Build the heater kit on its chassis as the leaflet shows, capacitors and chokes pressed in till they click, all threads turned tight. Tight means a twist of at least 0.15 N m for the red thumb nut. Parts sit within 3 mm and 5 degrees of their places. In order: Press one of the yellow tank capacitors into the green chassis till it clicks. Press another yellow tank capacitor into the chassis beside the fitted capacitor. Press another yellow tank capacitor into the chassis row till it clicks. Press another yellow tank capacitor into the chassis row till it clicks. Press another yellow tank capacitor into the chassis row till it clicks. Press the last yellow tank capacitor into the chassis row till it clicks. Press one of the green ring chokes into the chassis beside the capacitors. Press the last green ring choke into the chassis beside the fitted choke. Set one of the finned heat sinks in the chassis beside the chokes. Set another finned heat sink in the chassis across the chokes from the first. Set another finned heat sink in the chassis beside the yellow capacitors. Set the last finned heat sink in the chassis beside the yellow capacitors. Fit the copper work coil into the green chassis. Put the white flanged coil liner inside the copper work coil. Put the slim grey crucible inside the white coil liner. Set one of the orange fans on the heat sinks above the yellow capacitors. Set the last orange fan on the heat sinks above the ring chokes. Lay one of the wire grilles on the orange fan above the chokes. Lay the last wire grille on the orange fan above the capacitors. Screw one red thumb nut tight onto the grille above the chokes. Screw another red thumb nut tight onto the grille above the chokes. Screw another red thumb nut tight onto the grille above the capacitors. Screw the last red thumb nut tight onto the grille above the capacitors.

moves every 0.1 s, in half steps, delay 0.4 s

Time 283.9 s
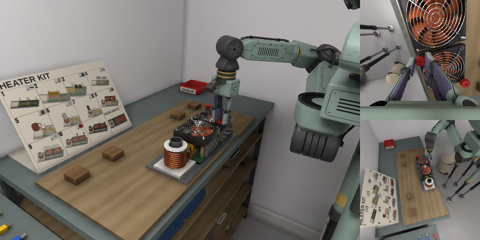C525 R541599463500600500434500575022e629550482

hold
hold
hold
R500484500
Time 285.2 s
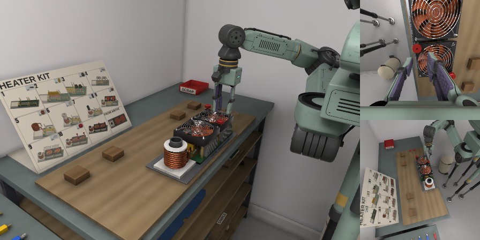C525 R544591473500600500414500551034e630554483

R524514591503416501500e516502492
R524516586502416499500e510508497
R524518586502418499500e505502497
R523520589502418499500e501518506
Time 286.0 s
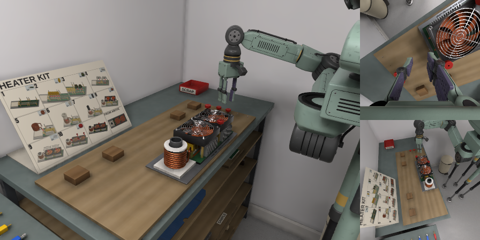C525 R554595509500600500419500441034e636557482

R521536585502420499500e486508509
R520540583503422501500e484512512
R520542573503432501500e485522514
R514546560503442501500e484530517
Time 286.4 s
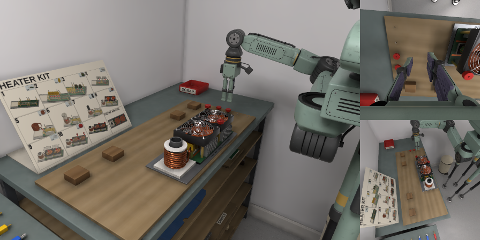C525 R559601527500600499465499406034e635561484

R508540539502460499500
R504534522502478499500
R500520509
R499508503
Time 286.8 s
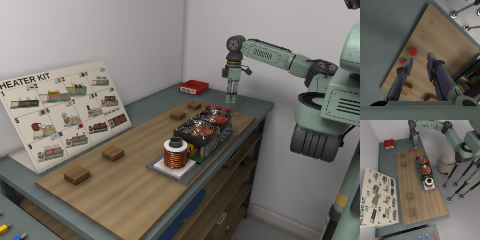C525 R562610542500600499512499401034e631565486

hold
hold
R499514498500498500503
R499528498
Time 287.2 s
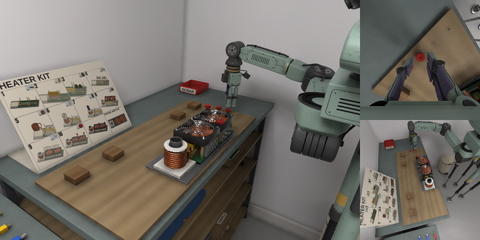C525 R563614545500600500522500402034e631568487

R499536498500500500500
R500530500
R500520500
R500508500
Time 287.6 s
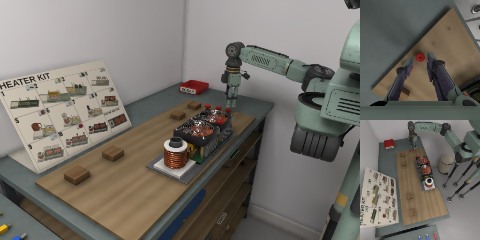C525 R563617545500600500523500403037e631570487

hold
hold
R500500500500500500476
hold
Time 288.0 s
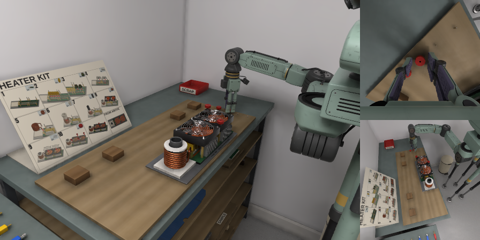C525 R563621545500600500522500403037e632572488

hold
hold
hold
hold
hold
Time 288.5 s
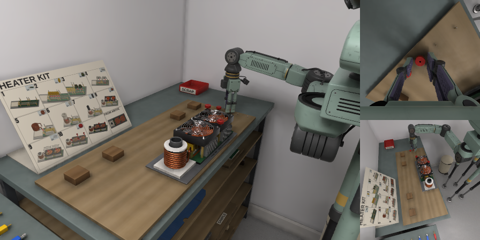C525 R563621545500600500522500403028e632572488

hold
hold
hold
hold
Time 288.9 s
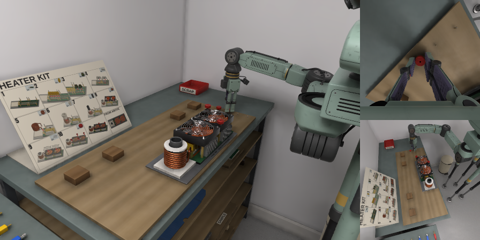C525 R563621545500600500522500403022e632572488

hold
R500482500e497486499
R499464498500498500500e496476497
R491444486500486500500e496470495
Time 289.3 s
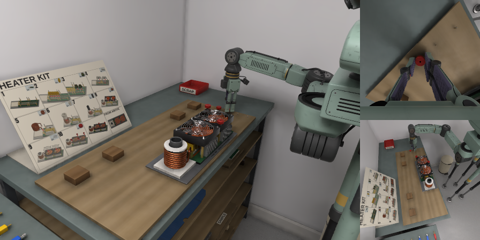C525 R563621545500600500522500403022e632572488

R482438473500470500500e494470496
R472438456500450500500e494472496
R463442442500434500500e494474496
R457450434500426500500e493466495
R454458433498424501500e490460494
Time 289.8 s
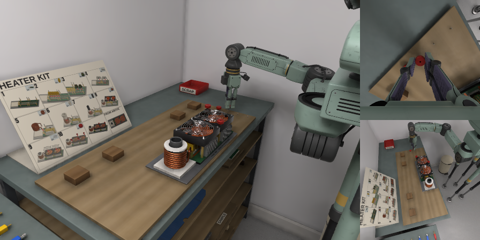C525 R562613543500600500528500404022e631567487

R456466432497424499500e488472497
R456470432497424499500e485486501
R456472432498424501500e483498506
R456474432498422501500e479500508
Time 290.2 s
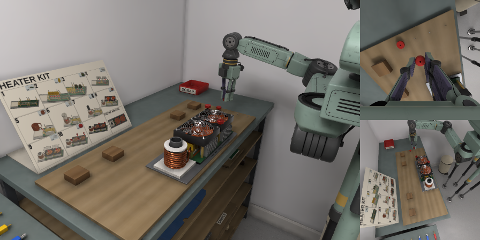C525 R554602531500600501569501427022e630560486

R455478431500422500500e476500510
R455480431500422500500e476476501
R453480430500420500500e473474500
R453482431498422501500e465486506
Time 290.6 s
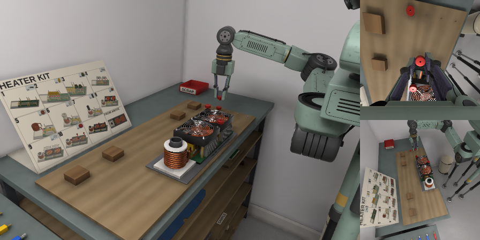C525 R545595517500600500597500474022e626558486

R453486431498420501500e464506513
R456490432498422501500e459510516
R455492431500422500500e454512516
R454494429500420500500e447510515
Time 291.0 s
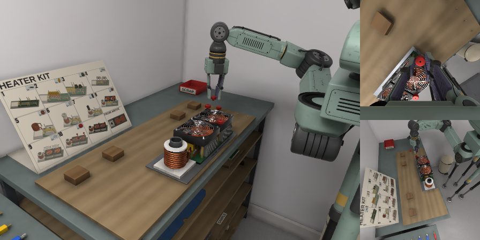C525 R536591503500600501595500530022e620554487

R453500430500420500500e449500509
R453506431500422500500e454486502
R461514439500432500500e461490501
R469520450498444501500e465508506
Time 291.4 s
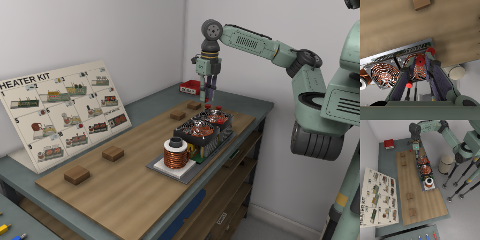C525 R527589489500600501565500576022e611556490

R480526472498466501500
R491526486498482501500
R497518495
R499508498500498500500
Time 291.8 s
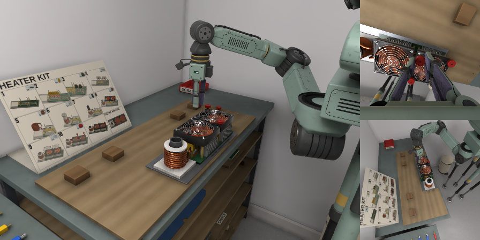C525 R518591475500600501518499598022e602555491

hold
hold
R500506500
R500512500
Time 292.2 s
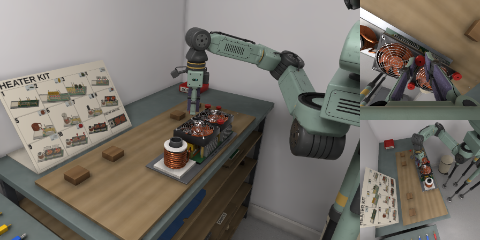C525 R516595472500600500506500600022e601558492

R500516500
R501514502
R500510500
R500508500
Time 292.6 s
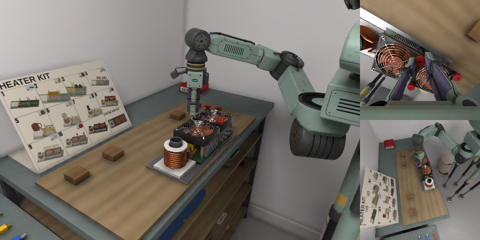C525 R516596472500600500506500600022e601559492

hold
hold
R500500500498524501500e505488496
R499500498498550501500
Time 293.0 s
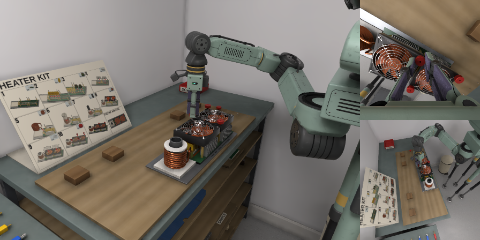C525 R516598472500600500506500600022e601560492

R499500498500584500500e510464488
R499500498500608500500e512454483
R500500500498626501500e512448479
R498500501498626501500e504476489
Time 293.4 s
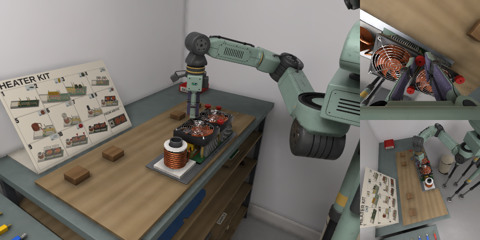C525 R516598472499600500517500599022e602558492

R498500501498626501500
R498500501498626501500e498502501
R500500500498628501500e501504502
R501500502498624501500e500502500
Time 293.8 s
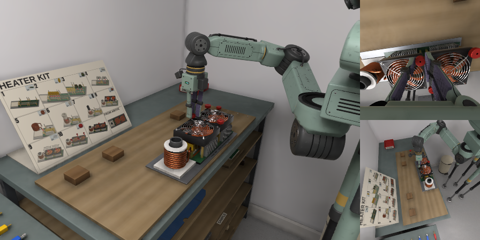C525 R516598472499600500581500559022e604550489

R501500502498626501500e501504502
R501500502500628500500e502498499
R501500502500626500500e498502501
R503500501500624500500e502498499
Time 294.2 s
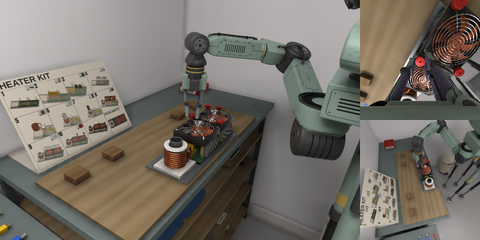C525 R515598472500600500597500475022e604549488

R503500501500624500500e500500500
R503500501498628501500e500502500
R503500501497626499500e500502500
R502500499497628499500e499506503
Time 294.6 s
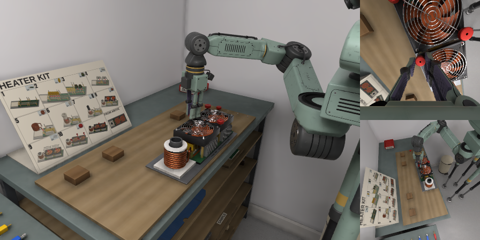C525 R515598473499600500542500409022e604550489

R502500499499626498500e499496498
R502500499500624500500e502498499
R502500499498628501500e501506502
R502500499498628501500e500502500
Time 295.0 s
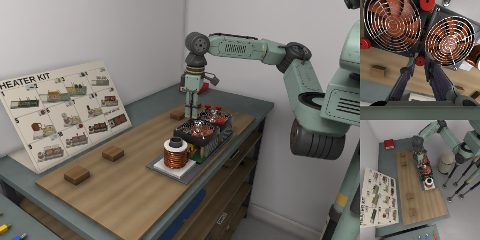C525 R516598473499600500454500411022e604550489

R502500499498628501500e499506503
R501500497498626501500
R501500497498624501500e502498499
R501500497500616500500
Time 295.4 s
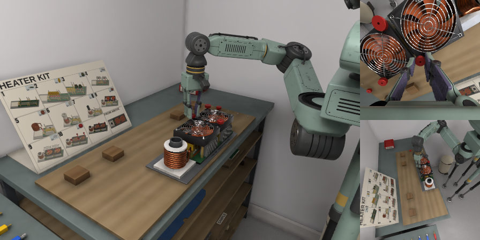C525 R516598473500600500402500479022e604550489

R501500497500576500500
hold
hold
hold
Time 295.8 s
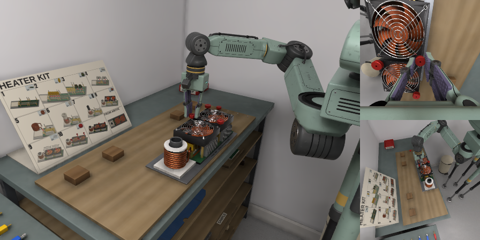C525 R516598473499600500422500563022e605548488

R502500499500492500510
R502500499500480500508
R500500500500456500500
R498500501500432500500
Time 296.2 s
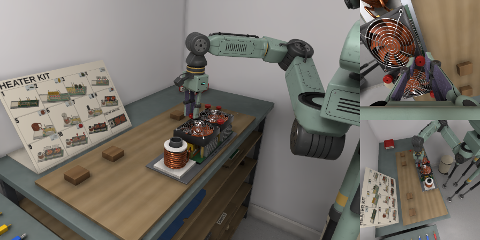C525 R516598473499600500439500579022e605547487

R500500500500406500500
R500500500500384500500e486548518
R500500500502376499500e485540514
R498500501502372499500e494514505
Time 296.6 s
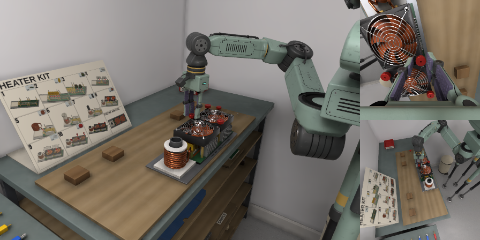C525 R516598472499600500424500565030e604551489

R499500503500374500500e500498500
R501500502500376500500e502496499
R500500500500374500500e500500500
R498500501500374500500e498502501
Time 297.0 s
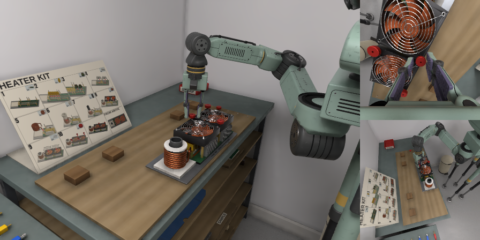C525 R516598472500600500401500489030e602559492

R498500501500374500500e501494497
R498500501501374502500e500500500
R500500500503376501500e500500500
R500500500502374499500e495506503
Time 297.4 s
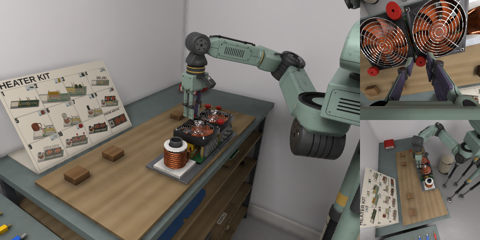C525 R516598473500600500446500416030e602558492

R499500498500372500500e497498499
R499500498500372500500e498502501
R500500500500374500500e501492497
R500500500500374500500e498504501
